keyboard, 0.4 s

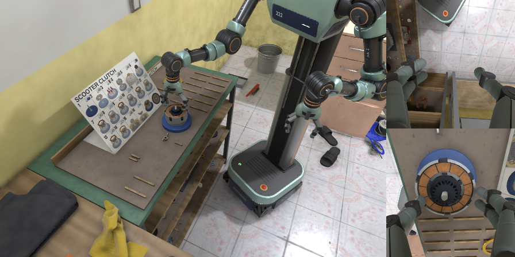R -97 825 973, -1 100 0, -90 -1 44, 81, tips 0 -50 145, 12 48 147, -12 48 147. L 427 781 751, -1 100 0, 91 1 -42, 78, tips 0 48 145, 12 -47 147, -12 -47 147. Base. Camera 940, -1 71 70, 100 1 0

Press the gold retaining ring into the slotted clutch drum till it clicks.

R> a8 f3 w72 z12 thumb 0 -6 0 index 0 6 0 middle 0 6 0
